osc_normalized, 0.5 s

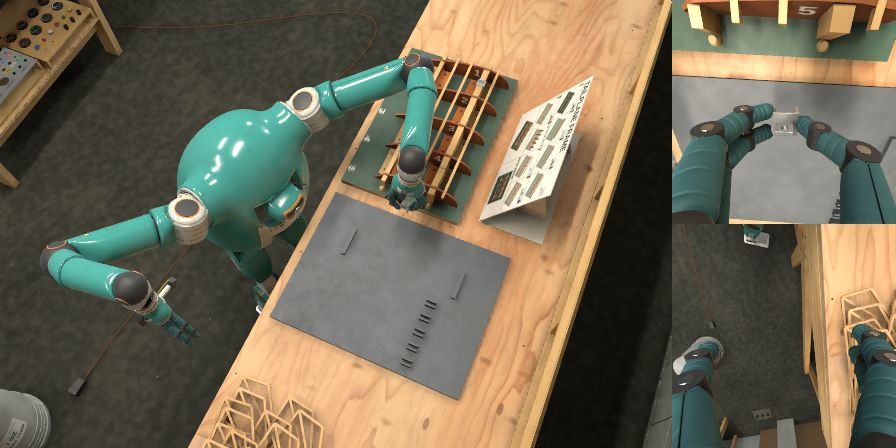R 226 -455 236, 4 3 -100, 98 18 5, 126, tips 0 -75 146, 12 74 147, -12 74 147. L 411 226 124, -3 -2 -100, 95 30 -3, 20, tips 0 19 144, 12 -18 146, -12 -18 146. Base. Camera 911 -470 1681, -35 30 -89, 73 68 -6

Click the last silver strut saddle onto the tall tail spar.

[0.000, 0.000, 0.000, 0.000, 0.000, 0.000, -1.00, 0.000, 0.000, 0.000, 0.000, 0.000, 0.000, 0.000, 0.000, 0.000, -0.028, 0.726, -0.002, 0.008, 0.009, 0.002, 0.92, 0.000, 0.007, 0.000, 0.000, 0.000, 0.000, 0.000, 0.000, 0.000, 0.000, 0.000, 0.000]
